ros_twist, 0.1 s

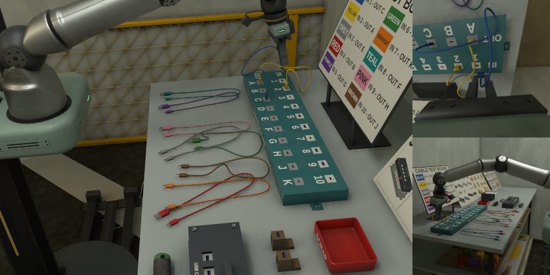R 734 199 93, 19 -11 -98, 1 99 -11, 14. Camera 432 -1041 656, 3 83 -55, 100 -7 -5

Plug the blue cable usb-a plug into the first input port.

twist: {linear: {x: 0.002, y: -0.050, z: -0.046}, angular: {x: 0.00, y: 0.00, z: 0.00}}
gripper: {position: 0.004}
